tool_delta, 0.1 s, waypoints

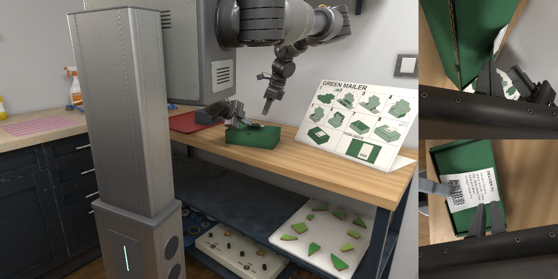R 244 291 1198, -29 94 18, 44 -4 90, 10. L 164 325 1150, 71 50 49, 24 -83 50, 0. Base. Camera 429, -1 33 94, 100 3 0

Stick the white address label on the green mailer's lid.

R520500557500498500500 L501486504502500499499 B500500500
